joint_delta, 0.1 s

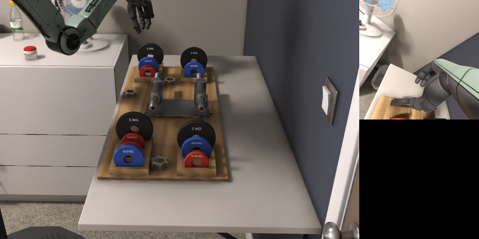R joints -21 26 99 2 -86 -18, 674 250 194, 13 -12 -98, 80 60 3, 43, tips 20 24 149, 31 84 150, 8 86 150, -13 48 80. Torso joints 787. Base. Camera -144 -1385 738, 46 75 -48, 85 -52 1

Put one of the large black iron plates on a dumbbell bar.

R527495483553518398492t500504500i500496500m500495500r500500500 B500500500
